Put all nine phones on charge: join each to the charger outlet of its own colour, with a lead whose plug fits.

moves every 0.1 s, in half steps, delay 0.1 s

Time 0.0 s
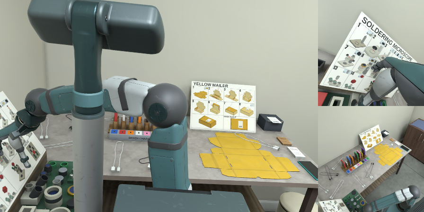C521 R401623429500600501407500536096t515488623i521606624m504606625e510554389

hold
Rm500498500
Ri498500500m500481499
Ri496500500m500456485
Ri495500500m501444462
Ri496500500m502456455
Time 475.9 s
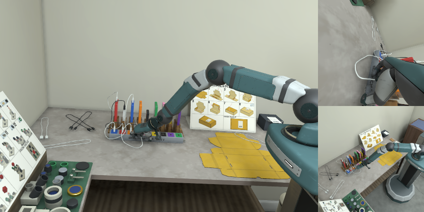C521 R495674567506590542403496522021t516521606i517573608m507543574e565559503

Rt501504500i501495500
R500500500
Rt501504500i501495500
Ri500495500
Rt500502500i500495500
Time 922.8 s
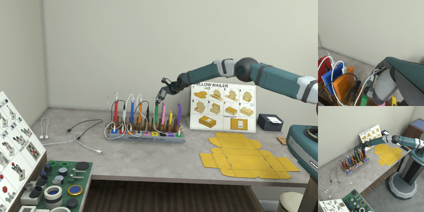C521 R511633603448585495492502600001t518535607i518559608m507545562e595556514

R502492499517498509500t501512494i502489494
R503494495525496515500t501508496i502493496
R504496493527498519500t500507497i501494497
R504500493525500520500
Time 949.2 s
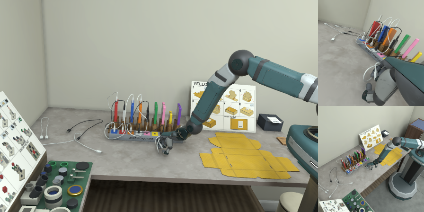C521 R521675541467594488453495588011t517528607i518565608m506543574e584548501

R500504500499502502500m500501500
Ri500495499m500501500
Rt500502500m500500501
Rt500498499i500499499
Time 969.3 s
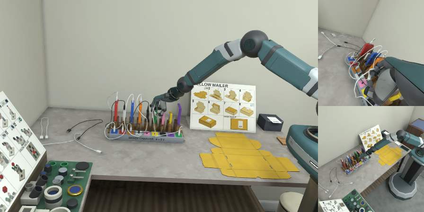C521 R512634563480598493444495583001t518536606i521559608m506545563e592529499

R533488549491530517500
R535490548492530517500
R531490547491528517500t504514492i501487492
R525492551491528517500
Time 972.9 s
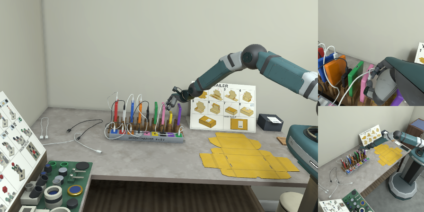C521 R525639598447585500494496600001t518535606i518559608m506545563e600543514

R494500500501496496500
R496500499500504506500t501506497i501494497
R496500499499504504500
R496498501499500498500
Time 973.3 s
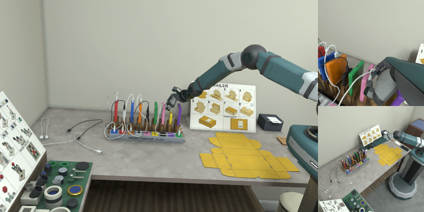C521 R525639598447585500493496600001t518535606i518559608m506545563e599543514

R496498501501498498500
hold
R496500501
hold
hold
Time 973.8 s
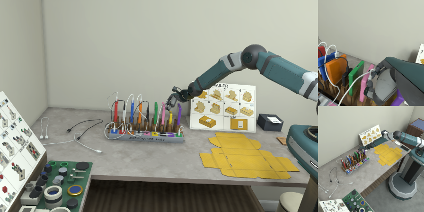C521 R525639598448585500493496600002t517535606i518559608m506545563e599543514

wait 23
R498500501t502509496i502491496
R502496501t502512494i502489494
R507490502
R507470502
R502452499
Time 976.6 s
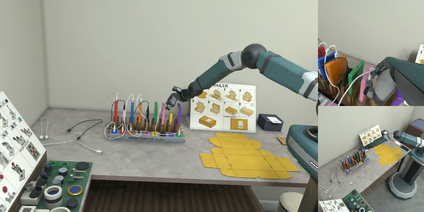C521 R525638598448586500493495600001t518535606i518559608m506545563e600542514

R480456497501498502500
R459476495503496503500
R446494495506494505500
R445500497508494506500
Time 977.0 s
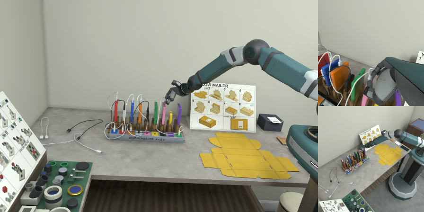C521 R521630597447585500491494599001t518535606i518559608m506545563e599538512

R459502510512494507500
R476504524514496506500
R490510524512500507500
R499510519508500506500
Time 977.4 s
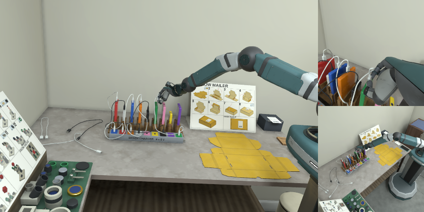C521 R512630600444583505487486598001t518535606i518559608m506545563e596546512

R501506510
hold
hold
R500500500500500500500
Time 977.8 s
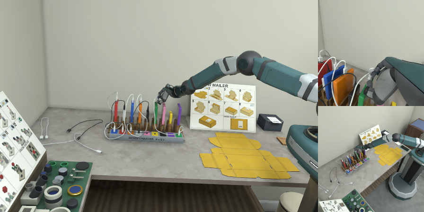C521 R512632603442581508488482598001t518535606i518559608m506545563e596549513

hold
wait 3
R500506500502500501500
R500510500503500503500
R500508500
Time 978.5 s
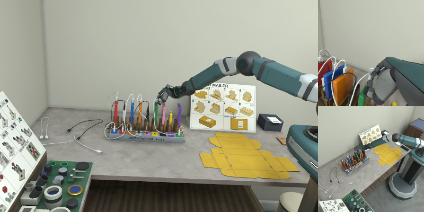C521 R512632603441580509488481597001t518535606i518559608m506545563e596550513

hold
hold
hold
R498506499
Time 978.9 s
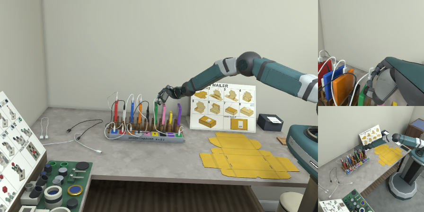C521 R512632603441580509489480597001t519535606i518559608m506545563e596550514

R496506499
hold
hold
hold
hold
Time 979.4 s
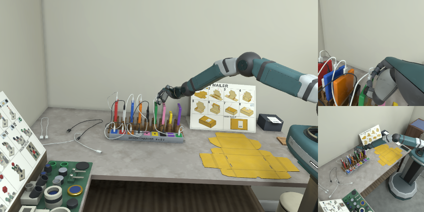C521 R511632603441580509488480597001t519535606i518559608m506545563e596550513

R498506499
R496506499
hold
hold
hold
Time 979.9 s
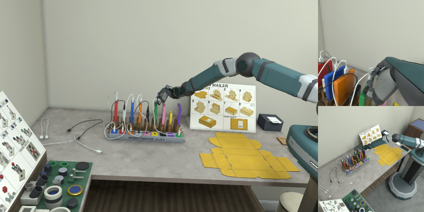C521 R511632603440580509488480597001t519535606i518559608m506545563e596551513

Rt499512494
hold
R498508499
hold
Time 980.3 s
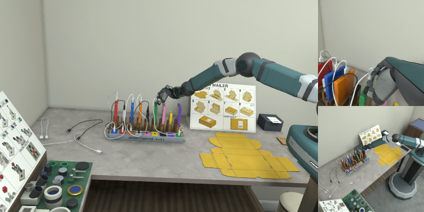C521 R511632603440580509488480597001t518535606i518559608m506545563e596551513

R496508499
hold
hold
R500506500
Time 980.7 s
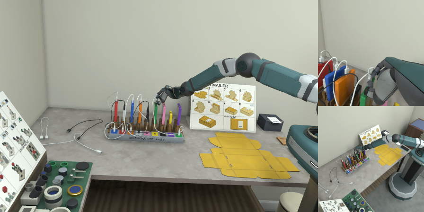C521 R510632603440580509488480597001t517535606i518559608m506545563e595551513

hold
hold
R498506499
R496506499
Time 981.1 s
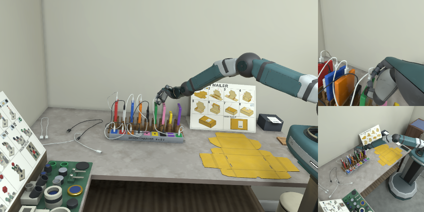C521 R510632603440580509488480597001t517535606i518559608m506545563e595551513

hold
hold
R499508498
R501508496
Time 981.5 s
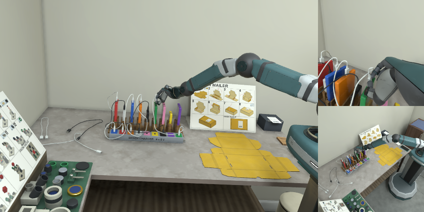C521 R510632602440580509488480597001t517535606i518559608m506545563e595551513

hold
R499508498499500498500
hold
hold
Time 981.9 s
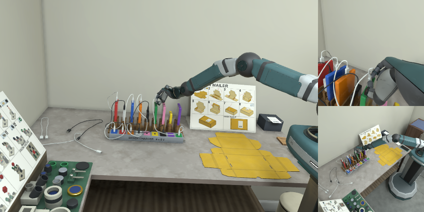C521 R510632602441580509488480597001t516535606i518559608m506545563e595551513

R499508496
R500508494
R500508494500500500500
R499510496
hold
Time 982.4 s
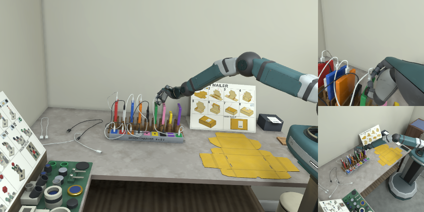C521 R510632602440580509488480597001t516535606i518559608m506545563e595550513

hold
hold
R501510496
hold
R499508496
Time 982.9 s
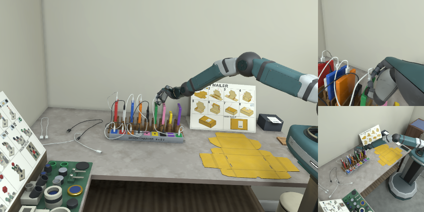C521 R510632602440580509488480597001t516536606i518559608m506545563e595550513

hold
hold
R499508498497504505500t503511494
R502508499495506512500
